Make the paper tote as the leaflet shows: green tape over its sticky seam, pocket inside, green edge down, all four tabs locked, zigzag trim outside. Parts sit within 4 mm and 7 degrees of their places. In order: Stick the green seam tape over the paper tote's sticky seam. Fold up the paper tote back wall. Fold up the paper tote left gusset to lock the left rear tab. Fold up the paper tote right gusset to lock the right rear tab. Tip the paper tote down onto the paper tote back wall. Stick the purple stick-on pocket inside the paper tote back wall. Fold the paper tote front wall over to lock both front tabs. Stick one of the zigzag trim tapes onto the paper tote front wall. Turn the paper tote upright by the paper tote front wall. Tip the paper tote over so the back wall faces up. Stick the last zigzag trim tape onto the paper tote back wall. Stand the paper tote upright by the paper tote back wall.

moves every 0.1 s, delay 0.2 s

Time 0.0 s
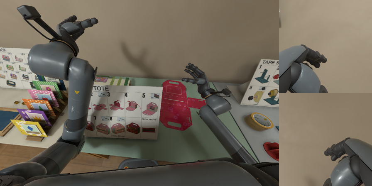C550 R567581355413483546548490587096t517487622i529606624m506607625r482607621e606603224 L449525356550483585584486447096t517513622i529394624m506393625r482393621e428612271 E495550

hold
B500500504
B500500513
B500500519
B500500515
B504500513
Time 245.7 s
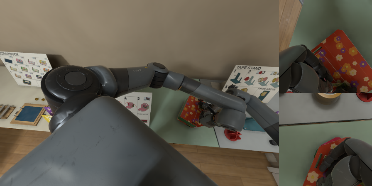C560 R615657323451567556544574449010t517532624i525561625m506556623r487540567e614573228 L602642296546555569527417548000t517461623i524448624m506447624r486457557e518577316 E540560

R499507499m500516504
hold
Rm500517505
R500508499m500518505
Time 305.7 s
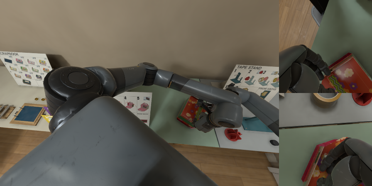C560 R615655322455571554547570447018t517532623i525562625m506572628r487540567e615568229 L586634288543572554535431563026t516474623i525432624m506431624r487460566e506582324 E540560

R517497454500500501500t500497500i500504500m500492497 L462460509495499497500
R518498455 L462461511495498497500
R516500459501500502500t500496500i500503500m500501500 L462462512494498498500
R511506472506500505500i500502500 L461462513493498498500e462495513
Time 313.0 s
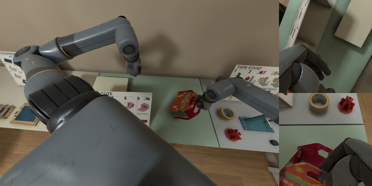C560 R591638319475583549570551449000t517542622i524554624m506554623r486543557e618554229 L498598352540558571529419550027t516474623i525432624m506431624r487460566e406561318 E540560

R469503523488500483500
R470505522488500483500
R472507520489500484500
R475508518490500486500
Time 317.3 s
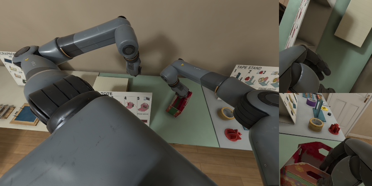C560 R571643333515597520581500442016t517531623i525564624m506563625r487541563e581559270 L498597352540557571529418550027t516474623i525432624m506431624r487460566e406562318 E540560

R498484496i500503500m500503500
R498474494501501500500t500497500i500503500m500503500
R503473492502503502500t500497500i500503500m500503500
R509476492505507505500
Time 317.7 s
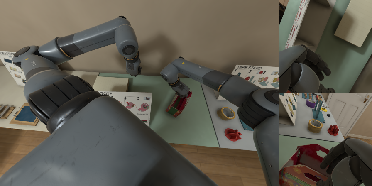C560 R570638332515597521581500442024t517527623i525567624m506567625r487540566e582557270 L498597352540557571529418550027t516474623i525432624m506431624r487460566e406562318 E540560

R516481491510513510500t500498500m500502500
R522485490514518514500i500501500
R525486489515520516500t500499500
R527485489515520517500t500499500i500501500m500501500
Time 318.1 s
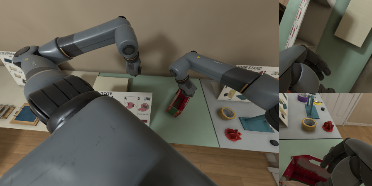C560 R575628329508595530571516431029t517524623i526569624m506570625r487540566e593551264 L498597352540557571529418550027t516474623i525432624m506431624r487460566e406562318 E540560

R526485489515520516500
R526484490516520515500t500498500i500501500m500501500
R526484490517521512500
R526484488517522509500i500501500m500501500
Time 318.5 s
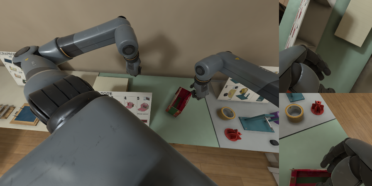C560 R586621325499586551540548422031t516523623i526570624m506571625r487540566e609550247 L498597352540557571529418550027t516474623i525432624m506431624r487460566e406562318 E540560

R526484488517522507500
R526483489517523507500i500501500m500501500
R526483490517523508500
R523486491515519507500
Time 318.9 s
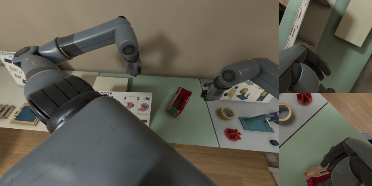C560 R598613321509569571506571430033t516522623i526571624m506572625r487540566e619550228 L498597352540557571529418550027t516474623i525432624m506431624r487460566e406562318 E540560

R512493495509510503500
R503498499503503501500
R500500501
hold
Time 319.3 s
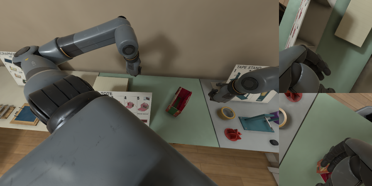C560 R606608319521557580486582445034t516522623i526572624m506572625r487540566e622549215 L498597352540557571529418550027t516474623i525432624m506431624r487460566e406562318 E540560

hold
hold
hold
hold
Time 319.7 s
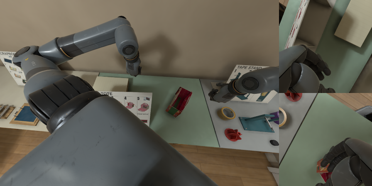C560 R607608319521557579485582445034t516522623i526572624m506572625r487540566e622549214 L498597352540557571529418550027t516474623i525432624m506431624r487460566e406562318 E540560

hold
hold
hold
hold
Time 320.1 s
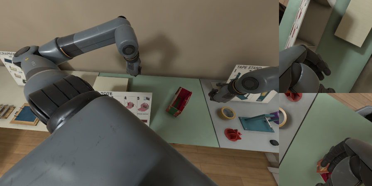C560 R607608319521557579485582445034t516522623i526572624m506572625r487540566e622549214 L498597352540557571529418550027t516474623i525432624m506431624r487460566e406562318 E540560

hold
hold
hold
hold
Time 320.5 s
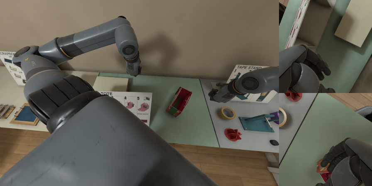C560 R606608319521557579485582445034t516522623i526572624m506572625r487540566e622549214 L498597352540557571529418550027t516474623i525432624m506431624r487460566e406562318 E540560

hold
hold
hold
hold
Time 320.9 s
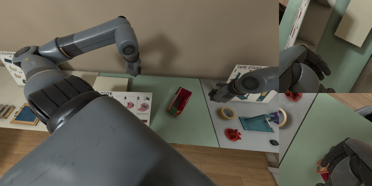C560 R606608319521557579485582445034t516522623i526572624m506572625r487540566e622549214 L498597352540557571529418550027t516474623i525432624m506431624r487460566e406562318 E540560

done
